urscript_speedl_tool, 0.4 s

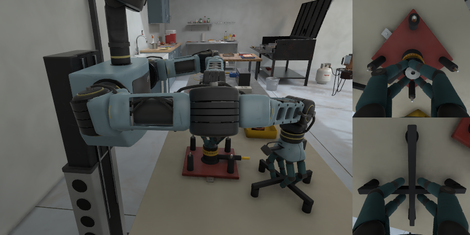R 315 435 563, 0 100 0, -30 0 95, 24, tips 19 -20 131, 19 20 131, -19 20 131, -19 -19 131. L 117 386 712, 0 100 0, -61 0 79, 0, tips 21 2 127, 19 -13 131, -19 -10 130, -19 13 131. Base. Camera 474, -1 38 93, 100 2 0

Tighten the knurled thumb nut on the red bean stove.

speedl(in_tool([0.000, 0.001, -0.001, -0.01, 0.00, 0.00]), a=5) # right
rq_move(200) # right
set_thumb([0.000, 0.000, 0.000]) # right
set_index([0.000, 0.000, 0.000]) # right
set_middle([0.000, 0.000, 0.000]) # right
set_ring([0.000, 0.000, 0.000]) # right
speedl(in_tool([-0.001, 0.002, 0.000, 0.00, 0.00, 0.00]), a=5) # left
rq_move(165) # left
set_thumb([-0.002, 0.022, -0.003]) # left
set_index([0.000, -0.019, -0.001]) # left
set_middle([0.000, -0.016, -0.002]) # left
set_ring([0.000, 0.016, 0.000]) # left
set_base([0.000, 0.000, 0.000])
